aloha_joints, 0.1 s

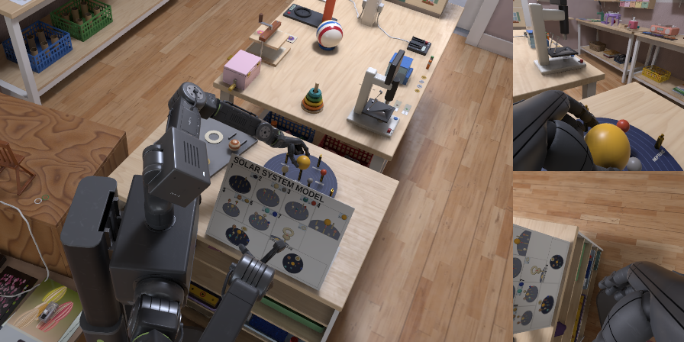R joints -14 119 60 134 -32 67 -62, 270 -84 458, -30 83 -47, 54 -26 -80, 81, tips 13 -10 103, 18 89 104, 3 90 105, -11 90 102, -24 88 86. L joints 84 99 -115 91 123 -5 24, 450 573 118, 52 -46 -72, -66 -75 0, 30, tips 12 -11 104, 13 -69 105, 5 -38 53, -9 -36 47, -18 -35 43. Torso joints 718. Base. Camera 207 -700 1444, 5 67 -74, 99 4 10
[1.462, 1.732, -2.010, 1.582, 2.154, -0.080, 0.415, 0.37, 0.012, -0.011, 0.104, 0.013, -0.069, 0.105, 0.005, -0.038, 0.053, -0.009, -0.036, 0.047, -0.018, -0.035, 0.043, -0.248, 2.074, 1.044, 2.340, -0.564, 1.161, -1.078, 1.00, 0.013, -0.010, 0.103, 0.018, 0.089, 0.104, 0.003, 0.090, 0.105, -0.011, 0.090, 0.102, -0.024, 0.088, 0.086, 0.718, 0.000, 0.000, 0.000]

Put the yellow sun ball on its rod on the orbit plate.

[1.528, 1.725, -2.081, 1.570, 2.192, -0.076, 0.369, 0.18, 0.014, -0.030, 0.102, 0.014, -0.051, 0.102, 0.005, -0.038, 0.053, -0.009, -0.035, 0.047, -0.018, -0.035, 0.043, -0.249, 2.074, 1.043, 2.340, -0.564, 1.161, -1.079, 1.00, 0.013, -0.010, 0.103, 0.018, 0.089, 0.104, 0.003, 0.090, 0.105, -0.011, 0.090, 0.102, -0.024, 0.088, 0.086, 0.719, 0.000, 0.000, 0.000]
